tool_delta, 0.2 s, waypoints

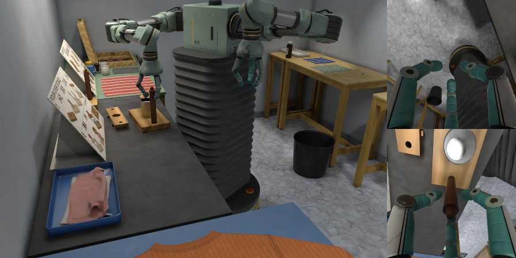R -178 446 1315, -1 100 1, 100 1 8, 39, tips 0 -28 146, 24 14 146, -24 14 147. L 193 338 1125, 0 100 0, -98 0 -21, 36, tips 0 26 147, 23 -14 147, -22 -13 147. Base. Camera 607, 0 42 91, 100 1 0

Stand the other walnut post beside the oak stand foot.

R510490456500500500499t500500500i500500500m500500500 L500500500500500500499i500500500m500500500 B500500500
